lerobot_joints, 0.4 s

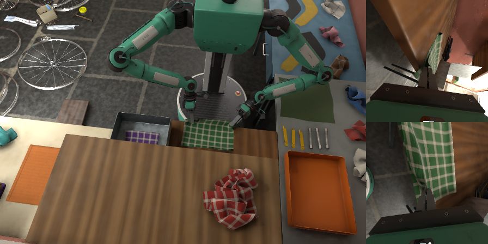R joints 90 38 -125 130 -153 64 23, 487 -117 28, 55 17 -82, 83 -1 56, 3. L joints 21 53 -64 126 -13 -31 149, 484 105 20, 72 -59 -37, 29 -24 93, 2. Torso joints 577. Base. Camera 1162 -67 1277, -46 -7 -88, -13 99 -1
{"right_j1.pos": 90.2, "right_j2.pos": 37.7, "right_j3.pos": -124.6, "right_j4.pos": 130.2, "right_j5.pos": -153.4, "right_j6.pos": 64.0, "right_j7.pos": 23.2, "right_grip.pos": 2, "left_j1.pos": 21.2, "left_j2.pos": 52.9, "left_j3.pos": -63.9, "left_j4.pos": 126.5, "left_j5.pos": -12.5, "left_j6.pos": -30.8, "left_j7.pos": 149.4, "left_grip.pos": 2, "t1.pos": 576.7, "forward.pos": 0.0, "left.pos": 0.0, "turn_left.pos": 0.0}

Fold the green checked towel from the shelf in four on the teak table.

{"right_j1.pos": 91.4, "right_j2.pos": 38.0, "right_j3.pos": -124.1, "right_j4.pos": 129.6, "right_j5.pos": -151.3, "right_j6.pos": 63.0, "right_j7.pos": 22.0, "right_grip.pos": 5, "left_j1.pos": 24.2, "left_j2.pos": 53.4, "left_j3.pos": -65.0, "left_j4.pos": 127.0, "left_j5.pos": -7.9, "left_j6.pos": -32.1, "left_j7.pos": 148.7, "left_grip.pos": 0, "t1.pos": 576.8, "forward.pos": 0.0, "left.pos": 0.0, "turn_left.pos": 0.0}
